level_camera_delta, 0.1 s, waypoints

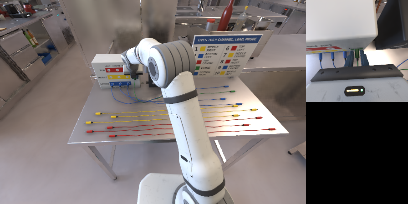R -120 481 702, -4 86 50, 100 1 6, 19. Base. Head 3 46. Camera 591, 0 72 70, 100 0 0

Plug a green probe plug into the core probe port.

R500500499500499500504 B500500500
